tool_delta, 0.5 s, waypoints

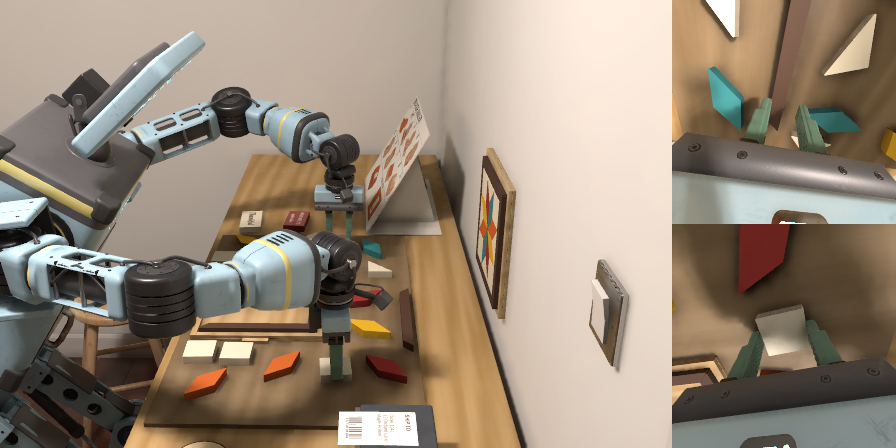R -6 747 1145, 0 100 0, 4 0 -100, 54. L 2 721 1638, -1 100 0, -100 -1 4, 32. Base. Camera 1600, 0 39 92, 100 1 0

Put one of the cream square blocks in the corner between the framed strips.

R487471462500500500490 L500500500 B500500500
